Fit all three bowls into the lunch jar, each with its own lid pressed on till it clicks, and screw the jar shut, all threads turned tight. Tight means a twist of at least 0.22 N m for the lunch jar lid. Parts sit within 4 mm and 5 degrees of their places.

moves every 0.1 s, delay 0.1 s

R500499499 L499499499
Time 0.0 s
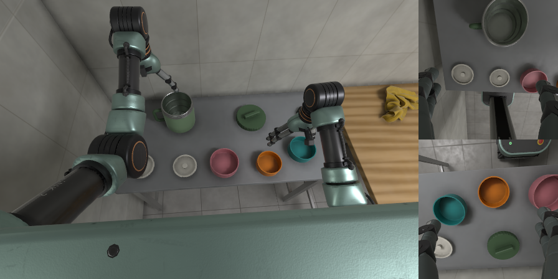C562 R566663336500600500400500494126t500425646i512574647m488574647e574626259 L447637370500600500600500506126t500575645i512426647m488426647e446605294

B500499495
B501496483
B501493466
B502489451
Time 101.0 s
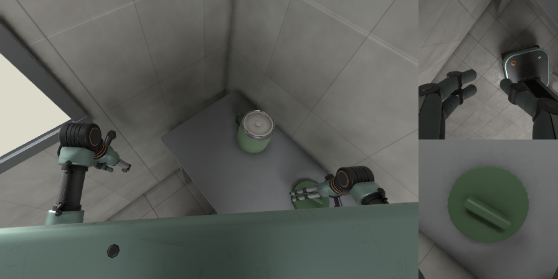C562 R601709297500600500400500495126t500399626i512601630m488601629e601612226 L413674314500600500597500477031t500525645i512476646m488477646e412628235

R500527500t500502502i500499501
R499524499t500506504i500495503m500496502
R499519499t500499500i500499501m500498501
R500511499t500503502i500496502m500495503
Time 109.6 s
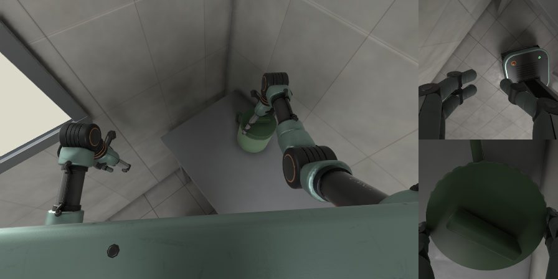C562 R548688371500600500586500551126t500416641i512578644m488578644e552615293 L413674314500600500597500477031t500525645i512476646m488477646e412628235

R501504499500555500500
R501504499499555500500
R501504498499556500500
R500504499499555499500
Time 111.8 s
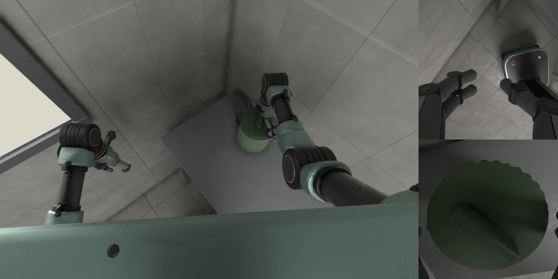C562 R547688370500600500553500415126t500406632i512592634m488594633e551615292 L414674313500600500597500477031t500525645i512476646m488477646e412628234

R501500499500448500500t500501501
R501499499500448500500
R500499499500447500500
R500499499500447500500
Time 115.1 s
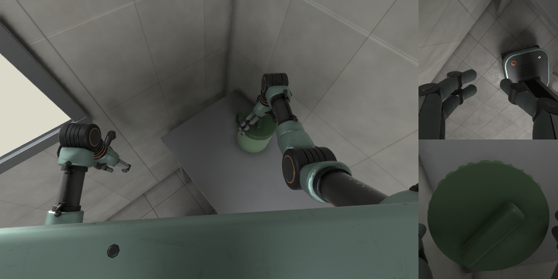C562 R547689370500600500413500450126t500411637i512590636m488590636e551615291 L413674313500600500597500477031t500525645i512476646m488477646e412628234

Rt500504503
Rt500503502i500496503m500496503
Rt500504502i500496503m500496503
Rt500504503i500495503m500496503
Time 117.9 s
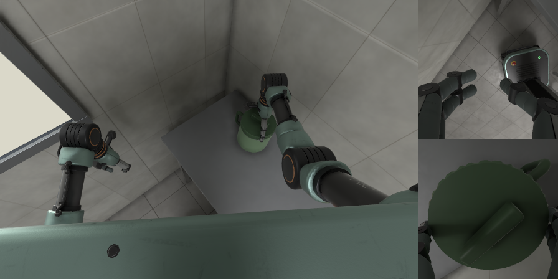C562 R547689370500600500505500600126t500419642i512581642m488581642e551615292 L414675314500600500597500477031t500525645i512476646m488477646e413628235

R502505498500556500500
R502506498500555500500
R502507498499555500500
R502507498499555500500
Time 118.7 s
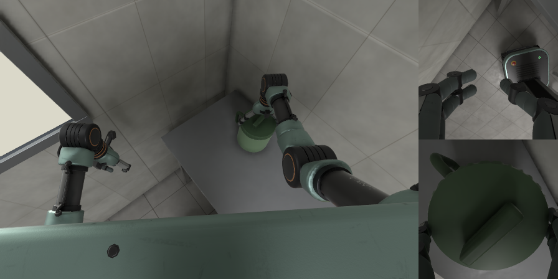C562 R548690371500600501600500496126t500419642i512581642m488581642e552614293 L414675314500600500597500477031t500525645i512476646m488477646e413628236

R501509497499545500500
R501509497499534500500
R501508497499523500500
R501508497499518500500
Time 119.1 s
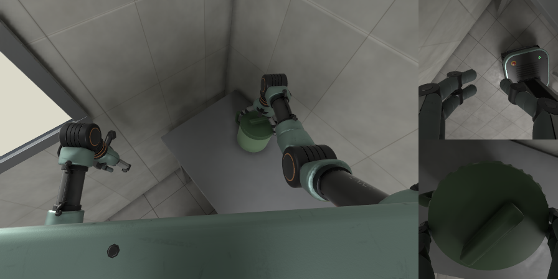C562 R548690371500600500582500443126t500419642i512581642m488581642e552614293 L414675314500600500597500477031t500525645i512476646m488477646e413628236

R501508497499510500500
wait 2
R501506497t500528508i500478507m500478507
R501504497t500509504i500493503m500493503
R501502497t500499500i500501500m500501500
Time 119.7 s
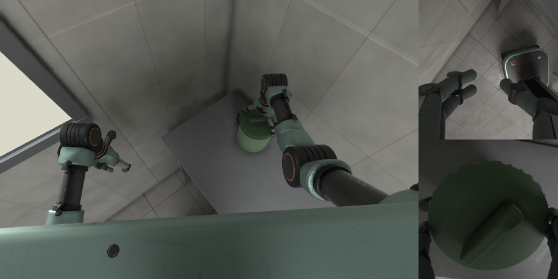C562 R547690371500600500576500435126t500419642i512581642m488581642e552614293 L414674314500600500597500477031t500525645i512476646m488477646e413628236

R501500497t500498499i500502499m500502499
R501499497500502500500t500498498i500503497m500503497
Rt500497498i500504497m500504497
R501496498t500487489i500513491m500513491
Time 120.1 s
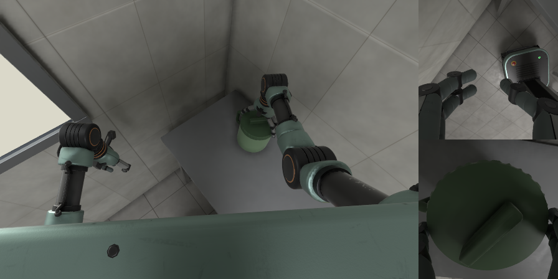C562 R547690370500600500575500434126t500416640i512583641m488583641e551615291 L413674313500600500597500477031t500525645i512476646m488477646e412628234

R501493499t500482484i500517490m500517490
R500484499t500487489i500512493m500512493
R500473499t500495495i500506496
R500461498t500500501
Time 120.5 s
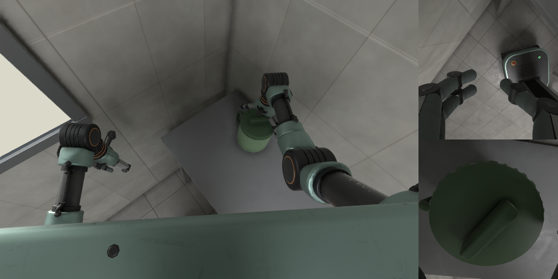C562 R548687370500600500575500433126t500401627i512598632m488598632e551615291 L413674313500600500597500477031t500525645i512476646m488477646e412628234

R501455496
R502457484
R504468469
R507479455
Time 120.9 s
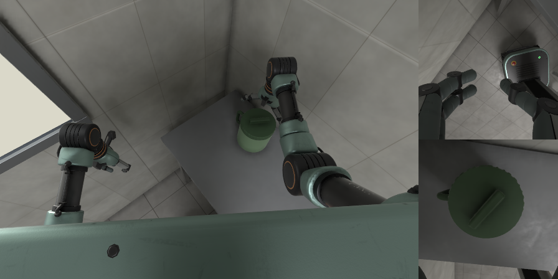C562 R548670367500600500575500433126t500400628i512599631m488599631e552618287 L413674313500600500597500477031t500525645i512476646m488477646e412628234

R508487447
R508494445
R506497450
R505500460
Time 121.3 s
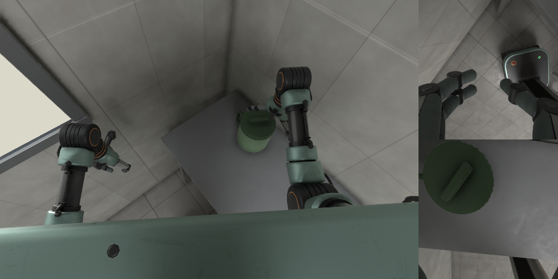C562 R550664348500600501574500433126t500400628i512599631m488599631e555626270 L413674313500600500597500477031t500525645i512476646m488477646e412628234

R504500470
R502500483
R501500494
hold
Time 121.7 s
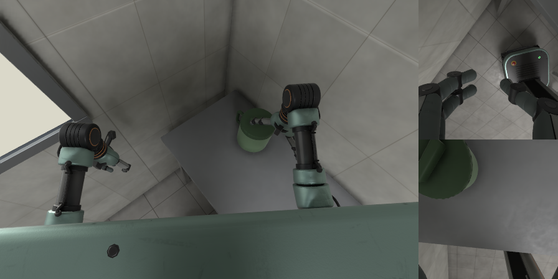C562 R552663335500600500575500433126t500401628i512599631m488599631e557629260 L413674314500600500597500477031t500525645i512476646m488477646e412628235

hold
hold
hold
hold
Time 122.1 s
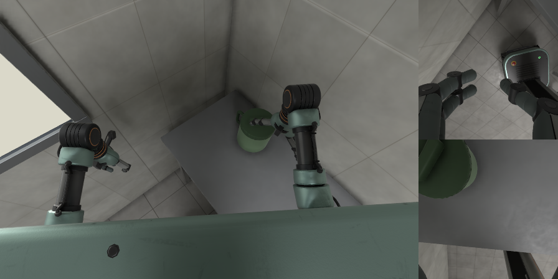C562 R552664335500600500575500433126t500401628i512599631m488599631e558629259 L413674313500600500597500477031t500525645i512476646m488477646e412628235

R501500499
hold
hold
hold
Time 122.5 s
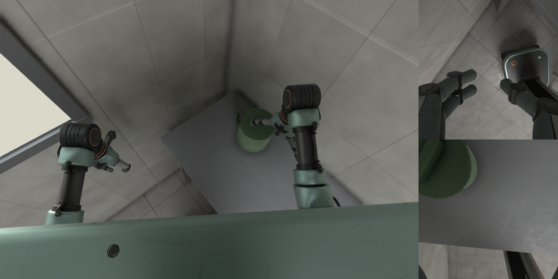C562 R552664335500600500575500433126t500401628i512599631m488599631e558629259 L413674313500600500597500477031t500525645i512476646m488477646e412628235

hold
hold
hold
hold
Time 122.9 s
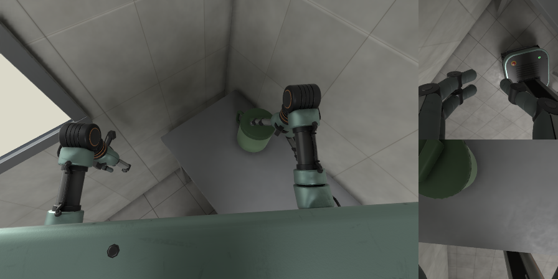C562 R552664335500600500575500433126t500401628i512599631m488599631e558629259 L413674313500600500597500477031t500525645i512476646m488477646e412628235

done
